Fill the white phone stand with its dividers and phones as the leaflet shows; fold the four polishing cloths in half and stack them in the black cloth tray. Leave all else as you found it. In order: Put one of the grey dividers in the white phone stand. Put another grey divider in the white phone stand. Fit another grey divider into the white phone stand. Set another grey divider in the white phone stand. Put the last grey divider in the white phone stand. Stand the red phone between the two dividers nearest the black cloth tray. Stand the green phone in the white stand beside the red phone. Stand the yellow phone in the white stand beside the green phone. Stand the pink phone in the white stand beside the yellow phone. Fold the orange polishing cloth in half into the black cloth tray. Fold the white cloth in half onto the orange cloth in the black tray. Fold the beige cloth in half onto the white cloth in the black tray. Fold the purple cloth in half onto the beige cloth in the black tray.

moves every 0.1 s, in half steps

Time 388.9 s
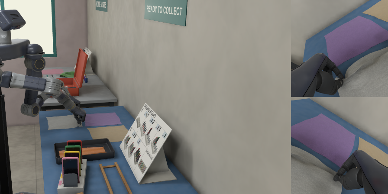C516 R397699765494598516595501530000t509551620i520535618m506545563r490543556l478542551e377615677 L381699811504599483405499470000t511459623i517449623m507455563r490457556l478458551e321672750

R496484498501500499500t509522488i504483488l500500501 L497484500
R496482498m500500499r499500499 L497480497
R496480498t509518491l500500499 L499480499500500497500
R496480498t508511494i502494496m500501498r500501498l500501498 L497482500
R496482498499500499500t507504498i501502501m500501498r500501498 L497482500
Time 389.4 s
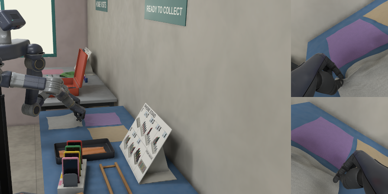C516 R397694764494598517595500530000t509554618i520533617m506546563r490543556l478542551e378613676 L380695811505598483405500470000t511459623i517449623m507455563r490457556l478458551e322673751

R496484498t506495502i500509505m500501498r500501498l500501498 L499482499
R497486500t505489505i499515506m500500498r500501498 L497486497
R499490499t505490505m500499502r500499501l501499501 L497490500
Rm500498504r500499504l501498503
Rt504493503i500509504m500498505r500498505l501498504
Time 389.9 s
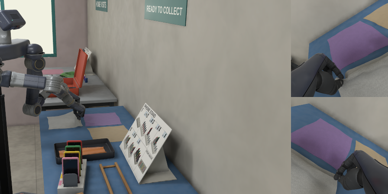C516 R396692764495599516595500530000t509549620i519540620m506545563r490543556l478542551e378611675 L380692811505598483405500470000t511459623i517449623m507455563r490457556l478458551e323673752

Ri501509504m500499504r500499504l501499503
Rl501499502
Ri501508504m500500502
Rt503494502r500500501l500500501
hold
Rt502494502i501506502m500500501l500500501
R496498498t502488502i501511503m500500503r500500502l500500502
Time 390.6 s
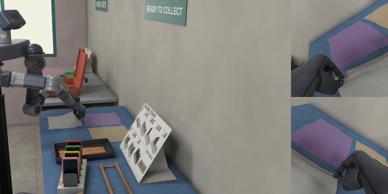C516 R396692764495599516595500530000t509546621i520545623m506544568r490542560l478540555e378611675 L380692811505598483405500470000t511459623i517449623m507455563r490457556l478458551e323673752

R496502498t502484503i500516504m500500505r500500503l500500503e500496503
R499506501t502477502i499524502m500500505r500501503e498500507
R501510507t501484501i498519500m500500504r500500502e497504508
R500514508t502491500i498511499r500500502l500500501e497506508
R501514507l500500501
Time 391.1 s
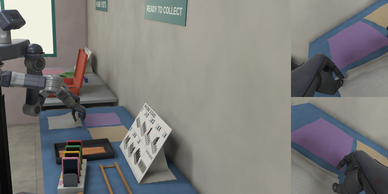C516 R396694765495599516595500530022t512521624i519573626m506544574r490542564l478540558e378612677 L380692811505598483405500470000t511459623i517449623m507455563r490457556l478458551e323673752

R501514507i498500500r500499501 L499498499
R501514507t501500500i498499500
R500514506i498499500r500499501l501499501
R500512506t501501501
R500510503i499500500r500499501
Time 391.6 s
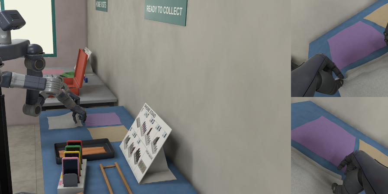C516 R397698767495599516595500530022t513521624i516572626m506544574r490541566l479539559e376615680 L380692811505598483405500470000t511459623i517449623m507455563r490457556l478458551e323673752

R499510501t502501501i499499500
R499508499i499499500
R499508499t501501500
R499508499
hold
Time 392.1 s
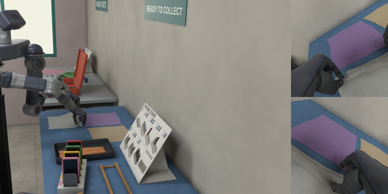C516 R397701768495599516595500530020t515522625i515572626m506544574r490540566l479539559e376616680 L380692811505598483405500470000t511459623i517449623m507455563r490457556l478458551e323673752

hold
hold
R497502500
R497504500
R497504500
R497504500
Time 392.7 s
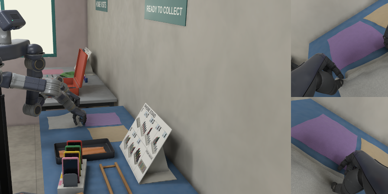C516 R397701768495599516595500530020t515523625i515572626m506544574r490540566l479539559e375617680 L380691811505598483405500470000t511459623i517449623m507455563r490457556l478458551e323673752

hold
hold
Rt500504500i500495500
Rt500505500i500494500
Rt500506500i499494500
Rt501506500i500494500
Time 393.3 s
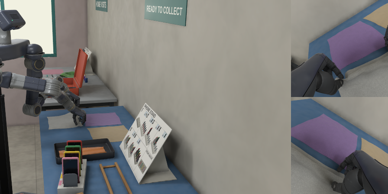C516 R396701768494599516595500530015t514524625i515566626m506544574r490540566l479539559e375617680 L380691811505598483405500470000t511459623i517449623m507455563r490457556l478458551e323673752

Rt500507500i500494500
Rt501508499i501493499
Rt501509499i501493500
Rt501505499i501494500
Ri500495500
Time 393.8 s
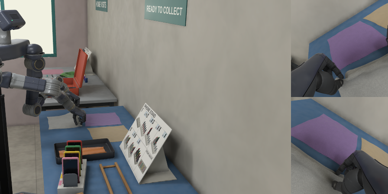C516 R396701768494599516595501530009t514526625i516557626m506544574r490540566l479539559e375617680 L380691811505598483405500470000t511459623i517449623m507455563r490457556l478458551e323673752

Ri501494499
Ri501494499
Ri501495499
Ri500496499
hold
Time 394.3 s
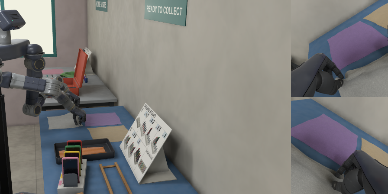C516 R396701768494599516595501530005t515526625i517549625m506544574r490540566l479539559e375617680 L380691811505598483405500470000t511459623i517449623m507455563r490457556l478458551e323673752

hold
Rt501511498i500497499
Rt502525493i503485493m500500497r500500498l500500498
Rt504536486i505474485r500500497
Rt504535484i506472483m500500497r500500497l501500497
Rt504535484i506472482m500500497r500500497
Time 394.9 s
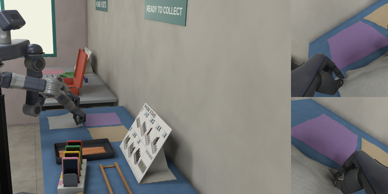C516 R397702768494599516595500530000t515532624i518545624m506544571r490540564l479539557e375617680 L380691811505598483405500470000t511459623i517449623m507455563r490457556l478458551e323673752

Rm500500497r500500497l501501498
Rt505537483i506470480m500500497r500500497l500500498
R500502497500500500500t506537483m500500497r500500497l500500498
Rm500500497r500500497l500500498
Ri506471480m500500497l500501498
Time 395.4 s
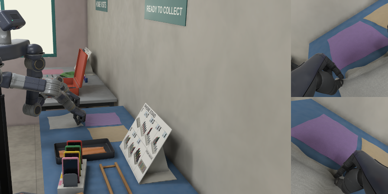C516 R396702768494598517595501530000t512535624i518544623m506544567r491540559l479540554e375617680 L380692811505598483405500470000t511459623i517449623m507455563r490457556l478458551e323673752

Rt507537483m500500497r500501498l500501498
hold
Rm500501498l500501499
Rr499501499l500501499
hold
R502500496r499501499
